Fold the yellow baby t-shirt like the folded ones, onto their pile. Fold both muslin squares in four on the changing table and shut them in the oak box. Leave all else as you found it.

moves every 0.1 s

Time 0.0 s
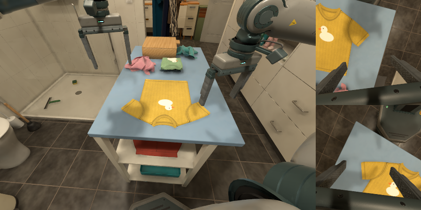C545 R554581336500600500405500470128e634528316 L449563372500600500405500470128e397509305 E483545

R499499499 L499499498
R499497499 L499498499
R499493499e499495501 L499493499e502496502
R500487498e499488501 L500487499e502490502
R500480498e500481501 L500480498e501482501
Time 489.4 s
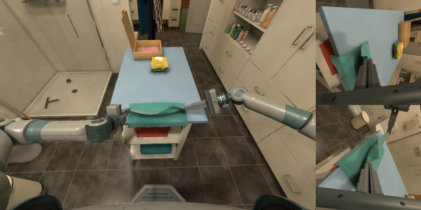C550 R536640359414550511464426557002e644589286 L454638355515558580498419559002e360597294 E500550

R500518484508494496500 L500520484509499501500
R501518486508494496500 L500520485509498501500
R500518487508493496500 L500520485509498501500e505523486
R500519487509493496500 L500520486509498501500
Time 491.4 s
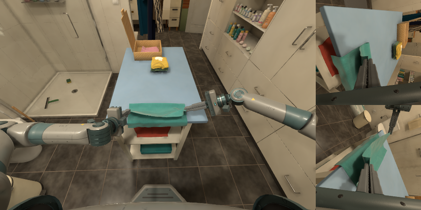C550 R536640359415551511463426556002e644588286 L454639355515556581498418557002e360597295 E500550

R499479522493506504500 L499479524490500499500
R499480522493506504500 L499479524490500499500
R499480522493506504500 L499479524490500499500
R499481524493506504500 L499479525490501499500
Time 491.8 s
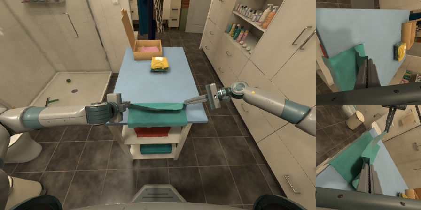C550 R536633368413548512471430566002e642587290 L454631364516566573498426568002e360587301 E500550

R498482524493506504500 L499481526490501499500
R499485526493507504500 L499483527490501499500
R499486527492508504500 L499486529490500499500
R499489528492509504500 L498488530491500499500e508477516
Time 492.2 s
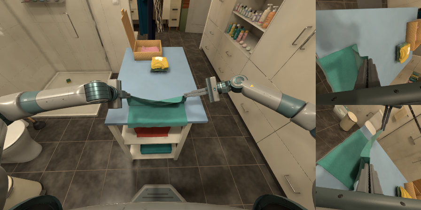C550 R535628375412545514478435572002e639587294 L454626372517574566498434575002e361578306 E500550

R499490529491509504500 L499490531491500499500e509480516
R498491529492509504500 L499491531492501499500
R498491529491508504500 L499492532491501499500
R499492529492508504500 L498493532492501499500
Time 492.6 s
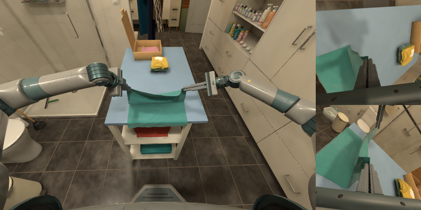C550 R535625385412543519489442581002e635587299 L453623383518580557497442582002e364572311 E500550

R499493530492508504500 L499493532492500499500
R499497529494506503500 L498497532493500499500
R499500529495502503500e477502523 L499500532493500499500
R499503529497500502500 L498505532494500499500
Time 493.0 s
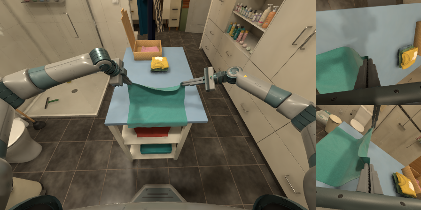C550 R534624397411540522498450586002e630587305 L453622396520586548497452588002e369569316 E500550

R499505529497499502500 L499506533495500499500
R498506528498499501500 L499508533495500499500
R499506527498499501500 L499507532495500499500
R499505525 L499506530
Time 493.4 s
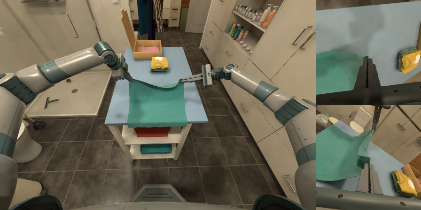C550 R534626407410539519497452588002e620588313 L453625407521588542497458591002e376569321 E500550

R499504524499501499500 L498505529
R499503522500501498500 L498504528500500500500
R499502519500502497500 L498503526
R499501513 L499501518
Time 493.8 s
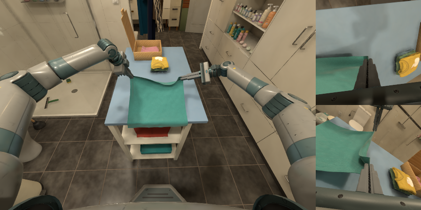C550 R534628414410540518497453588002e612588319 L452627416521589540497460591002e383570325 E500550

hold
hold
hold
hold
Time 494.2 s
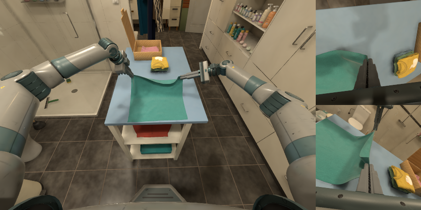C550 R534628417411541520497453588002e611587320 L452627420521589541497459591002e384570326 E500550

hold
hold
hold
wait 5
R500495492500501500500 L500495490501500500500
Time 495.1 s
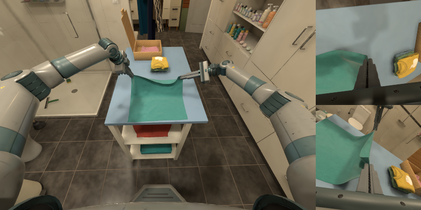C550 R534628417411541520498453588002e611587320 L452627420521589540497459591002e384570326 E500550

R500491485501502501500 L500490481503500500500e487497493
R501488479501503501500 L500486473504500500500e480494489
R501487476501503502500 L501484470504500500500e481495489
R501487476501503501500 L501486470503500500500
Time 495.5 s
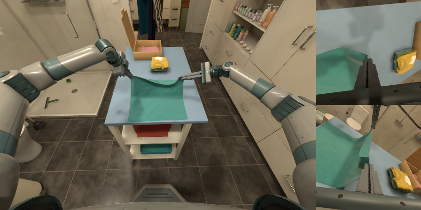C550 R534625411411540523501452588002e619587315 L452623413521587544497455589002e378568322 E500550

R500490477502503501500 L501489471503500500500
R500493476504499500500 L501493471504500500500
R500496474506495498500 L500496471506500500500
R500498473507492497500 L501498470507500501500
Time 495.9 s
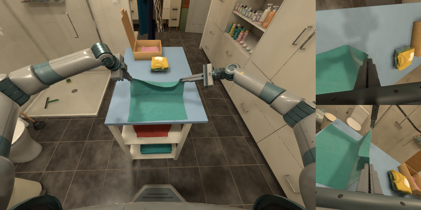C550 R534623403411540524499448585002e626587308 L453621402520584550497450586002e372568318 E500550

R500500472508491496500 L500501470508500501500
R500503472508491496500 L501502470508500501500
R501504473508491496500e508499492 L500505471508500501500
R500505474508492496500 L501507472507499501500
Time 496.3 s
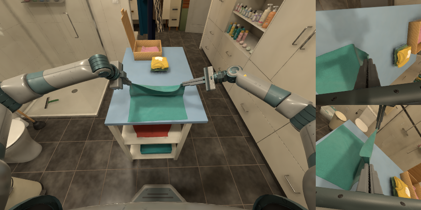C550 R535624394411542519488440579002e630587305 L453622393519580558497442581002e366571313 E500550

R501507476508492496500 L500509474507499501500
R500509478508493496500 L501510476507499501500
R500511479508493497500 L500511478507500500500
R500512479508493497500 L500512478507500500500
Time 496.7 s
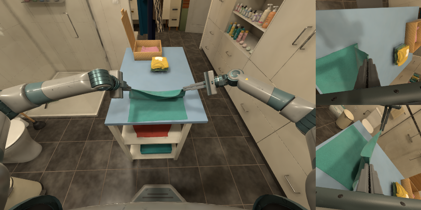C550 R535627387412544515479434572002e633588301 L453626385518575564497435576002e363576309 E500550

R500511479508493497500 L500512478507500500500
R500511480508493496500 L501513478508500501500
R500512480508493496500 L500514478508499501500e497516490
R501514481508493496500 L501515479508499501500e497518490
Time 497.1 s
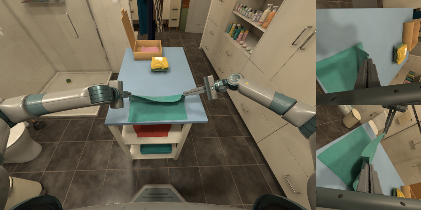C550 R535632380412546513471428563002e635589298 L454630378517569570497429570002e361582304 E500550

R501515482509493496500 L500516480508499501500
R501517483509494495500 L501517481507500501500
R500517483509494495500 L500518482508500501500
R500517483509494495500 L500518483508499501500
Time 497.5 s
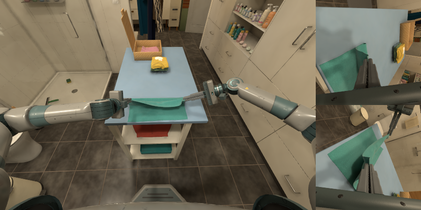C550 R535637375414550511463424553002e637591295 L454636372516563576498423564002e361589301 E500550

R500518483509494496500 L500519482508499501500
R501517484509493496500 L501518483507499500500
R501518485509493496500 L501518483507500500500
R500517486509493496500e501503496 L501519484508499501500
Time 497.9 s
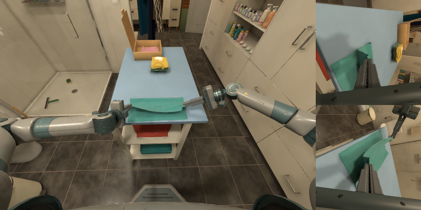C550 R536644370415552510456421542002e638593292 L454643366515556581498418557002e361597296 E500550

R500518487510493496500 L500520485508499501500
R500518488510493495500 L500520487508498501500
R501518489510493495500 L499520488508498501500
R500518489509492495500 L500520488508498501500
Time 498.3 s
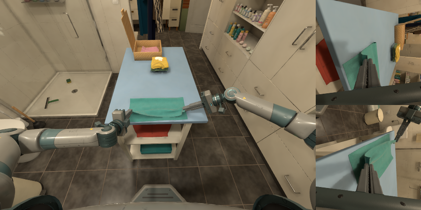C550 R536650366418556510449419529002e638594291 L454650362512548587498413549002e363605291 E500550

R500517490509493496500 L500519489508498501500e506519489
R500512492506495497500 L500513492506499501500e505512494
Le502505498
hold
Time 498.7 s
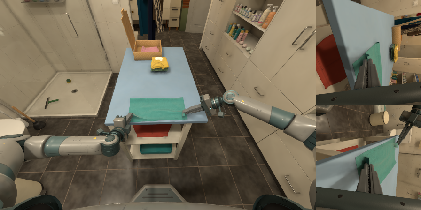C550 R536654364419558509445419521002e638595290 L454654360511543590498410543002e364610288 E500550

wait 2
R499502499 L500501498
R499504499 L500504498
R500507498 L500507497
R500506498 L500508498
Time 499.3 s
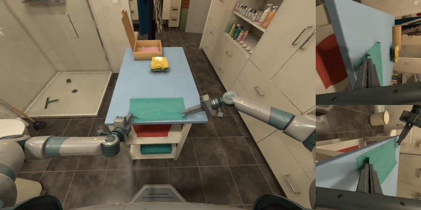C550 R536655364419558509445419521002e638596290 L454655360511543590498410543002e364611287 E500550

R500504499
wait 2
L499502499
hold
R500501498 L499502498
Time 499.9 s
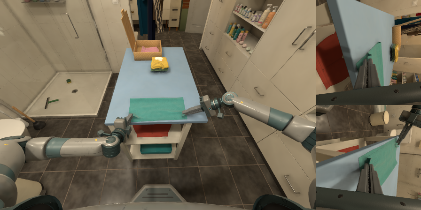C550 R536657364419557509445419520002e638597290 L454656360511542590498410543002e365612287 E500550

R500501495 L499502496
R500500491 L499501493
R500500487 L499501490
R500500485 L500501488
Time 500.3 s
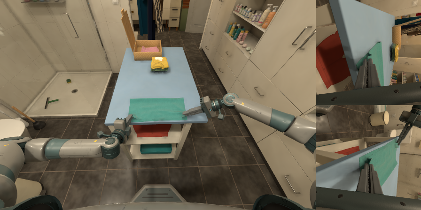C550 R536656361419558509445419520002e639596288 L454656358511542590498410543002e364612286 E500550

R500500485500499500500 L500501488499500500500
R500500485 L500501488
R500500485 L499501489
R500500485 L499501489
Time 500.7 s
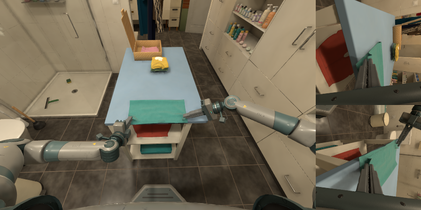C550 R536656357419557509445419520002e641596286 L454656354511543590498410543002e364613285 E500550

R500500484 L500501488
R500500485 L500501489
R500500489 L500501491
hold
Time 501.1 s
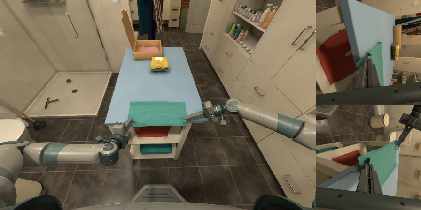C550 R536657353418557509445419520002e643595283 L455656352511543590498410543002e364614284 E500550

hold
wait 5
R500497499 L499498498
R501494499 L499496497
R502494498 L500495494501499500500
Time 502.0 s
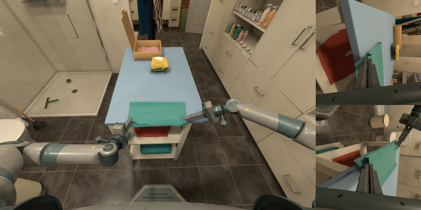C550 R537656352419557508445419520002e643595283 L455656351511543590498410543002e364614283 E500550

R503495497 L501495492503498501500
R504498496 L502497488504498501500
R504499496 L502499487505497502500e509512498
R504499496 L501500488505497501500
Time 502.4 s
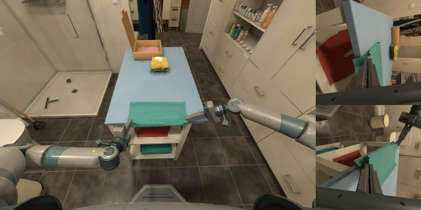C550 R538655352419557509445419520002e644594282 L455655348509540591499409540002e365617282 E500550

R503500496 L501501489505497501500
R503500496 L501502490505497501500
R502500496 L501502490504497501500
R501500497 L500501493503498501500
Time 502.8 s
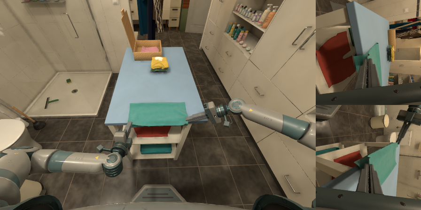C550 R539655351419557508445419520002e645593280 L456656345505535594498406535002e368621280 E500550

hold
hold
hold
hold
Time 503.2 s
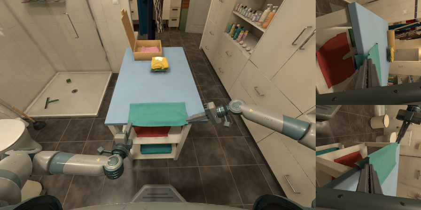C550 R539656350419557508445419520002e645594280 L456656344504534594499406534002e369622280 E500550

hold
hold
hold
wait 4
R497495500500500500516 L499495500500500500518
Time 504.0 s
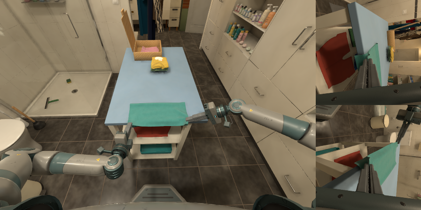C550 R539656350419557508445419520002e645594280 L456656344504534594499406534002e369622280 E500550

R496492501500500500518 L499491501500500500524
R502493500 L499490497
R508493500 L500492491500500500531
R513493499 L500495487498499500500
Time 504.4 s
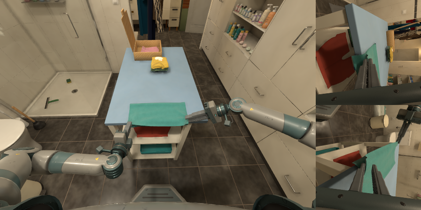C550 R540654351419557508445419520020e645593280 L455654343504534594499406535002e369621280 E500550

R514492498500500500504 L500496487497498501538
R514492498e506491495 L500496489495498501500
R513492498 L501497491495498501500
L500498494496498501500
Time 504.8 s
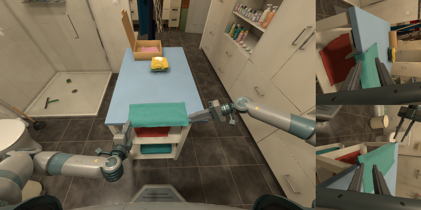C550 R544651350419557508445419520024e647590278 L456653340502539592499408539040e370623280 E500550

R504497499
L499499498
hold
hold
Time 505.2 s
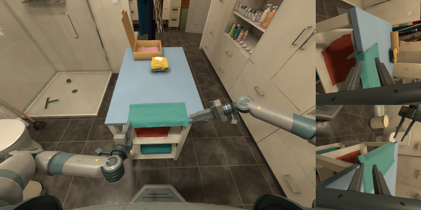C550 R546651350419557508445419520024e648589278 L456652339500541591499409541040e371623280 E500550

hold
hold
hold
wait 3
R500491503497506499500 L499503500499499500505
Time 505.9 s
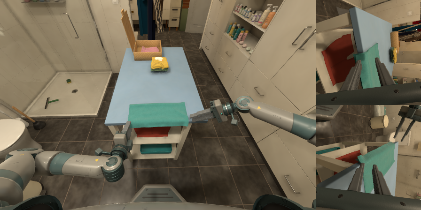C550 R546651350419557508445419520024e648589278 L456652339500541591499409541040e371623280 E500550

R501484506494512498503 L499506500498499500511
R501478509491516497500 L499508501498498500500
R501478510490517497500 L499509500497498500505
R501477510490517497500 L500509501497498500500e505502506
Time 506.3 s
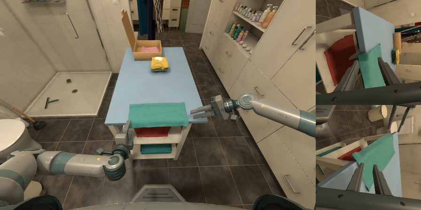C550 R546644354423561517448424538027e650584278 L456655339498543590498410543056e372624280 E500550

R500478510490517497500 L500509501497499501500
R492482510490518497500 L500507501498499501500
R482486510489519497503 L499505501
R474489510489519497500 L499504501499500500500
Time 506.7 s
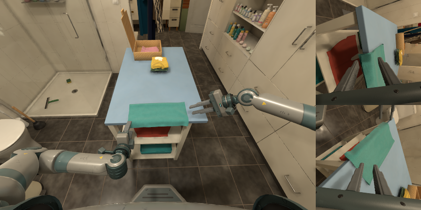C550 R543639357430567524455431557027e650579281 L456658340497545589499411545056e373624282 E500550

R471490511489520497500e486497529 L499504501499500500500
R470490511489520498500 L499504501
R471491510488520498500 L499504500499500500503
R472490510488520498500 L499503500
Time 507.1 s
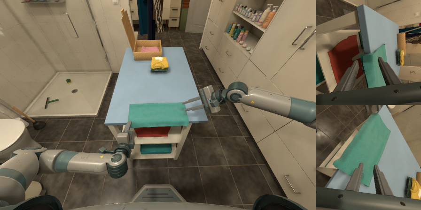C550 R533636361438572530468442575030e645579290 L456659340497547588499412547059e373624282 E500550

R472491510488520497500 L499503500498500500500
R471490510489521497500 L499503501
R471491510489521497500 L500504501
R472490509489521497500 L500504501499500499500
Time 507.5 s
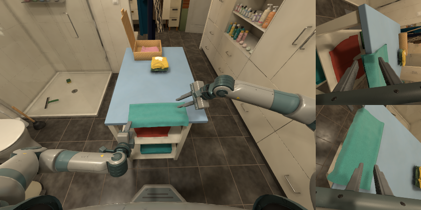C550 R524633365448579534486453587030e636581302 L456661341497548588499412548059e373624282 E500550

R473490509489520497500 L500504500
R472490508489520497500 L499503501499500500500
R472491508489520497503 L500504500499500500500
R472491508489520497500 L500503501499500500500
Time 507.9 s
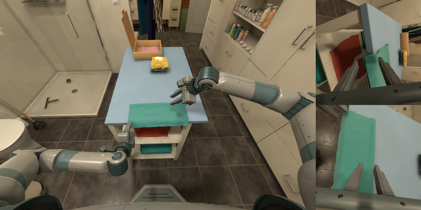C550 R515630368459585534506466594033e623582314 L456662341497549587498413549059e373624282 E500550

R472492508489520497500e455494535 L500503500
R472495507490521499500 L500502500499500500500
R471500506492522500500 L500501500
R471504505493523502500 L500500500
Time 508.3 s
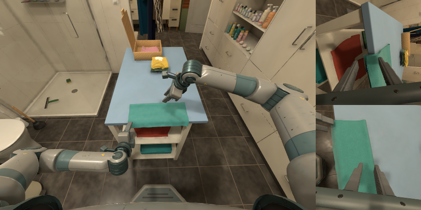C550 R505629371469589532529477593033e609581325 L456663342497550587498413550059e373624282 E500550

R471506505493523502500
R471506505493523503500 L500498500
R471506504493523502500
R471505504493523502500 L500498501
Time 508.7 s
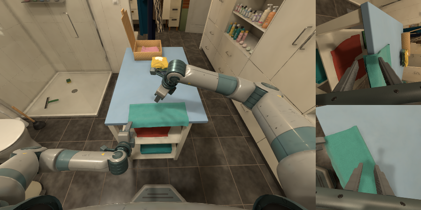C550 R495631372475591532554486583033e595585330 L456663342497550586498413550059e373624282 E500550

R471505504493523502500
R471505504493523502500
R471506504493524503500
R471506504493524502500 L501499500
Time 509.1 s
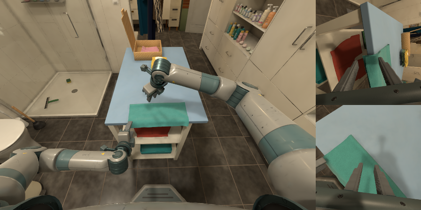C550 R485634374481594530575494566033e580587334 L456663342497550586498413550059e374624282 E500550

R471506504493523502500
R471505504493523502500
R471505504493523503500 L500499500
R471505504493523503500
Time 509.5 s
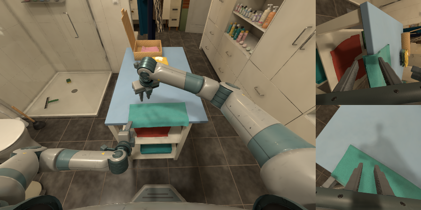C550 R475636376487596526590501543033e566589336 L456663343497550587498413550059e374624282 E500550

R471506503494523503500 L500499501
R471505503494523502500
R472506503494522502500 L501499501
R474511502495518500500 L501499502
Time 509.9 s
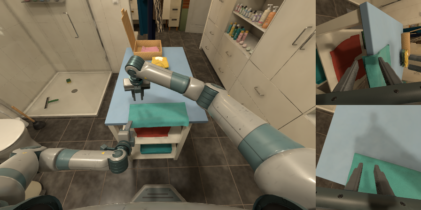C550 R465638377491597521598506518033e551590335 L456663343497550587498413550059e374624282 E500550

R476518501497512498500 L501499503
R478523500498508497500 L501499505
R479525500499506497500 L501500505
R479525500498505497500 L501500506
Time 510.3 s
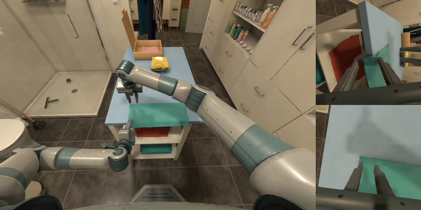C550 R458645378496598519600503508033e539591334 L456663345497550587498413550059e374623283 E500550

R480523500499505496500 L501500505
R486516499
R493507499500502499500
hold
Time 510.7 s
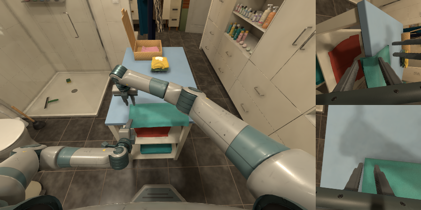C550 R453652378500599517600499503033e530592331 L456663346497550586498413550059e374623283 E500550

hold
hold
hold
hold
R500502501 L501501499
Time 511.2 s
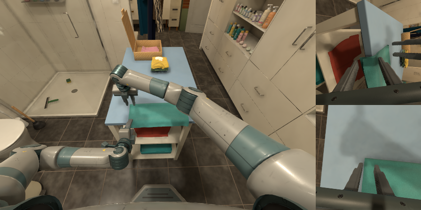C550 R452652378500599517600500503033e530592331 L456663346497550587498413550059e374623283 E500550

R500505503 L501502499
R500507505 L501503499
R500507504 L501503499
R500507503 L501503499
